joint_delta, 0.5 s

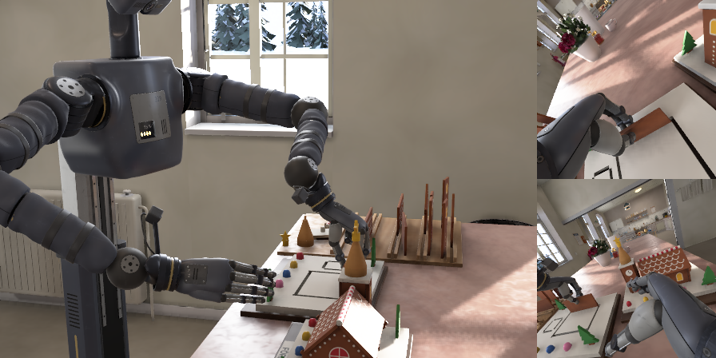R joints 53 70 -89 96 -145 -22 -84, 533 -235 1024, 13 89 -44, 98 -4 20, 96, tips 15 -12 123, 21 106 124, 4 106 125, -13 107 122, -28 104 102. L joints 79 16 -102 83 42 -75 97, 618 44 980, 2 1 -100, -96 -29 -2, 1, tips 16 -37 123, 24 -52 125, 7 -53 125, -10 -43 56, -22 -42 51. Torso joints 823. Base. Camera 1211 -1239 1480, -51 83 -22, 85 52 -2

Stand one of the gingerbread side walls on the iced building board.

Ri500500500r500500500 L501500501500502500499509t500505500i500494500m500495501r500501500l500500500 B500500500
